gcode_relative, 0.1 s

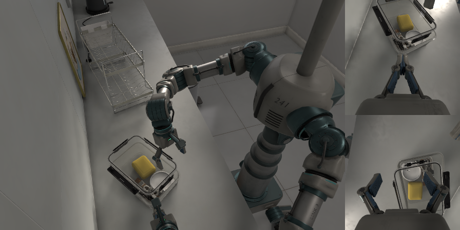R 477 36 952, -11 34 -93, 92 39 3, 96. L 574 187 916, 4 -78 -63, -100 -7 3, 0. Base. Camera 620 522 1778, -19 -63 -75, -96 29 0

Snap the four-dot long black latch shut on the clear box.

T1 G91 G1 X7.8 Y17.5 Z-12.4 A-2.3 B-0.1 C2.8 S96.0
T2 G91 G1 X4.2 Y0.0 Z-6.3 A0.0 B-0.6 C-0.7 S0.0
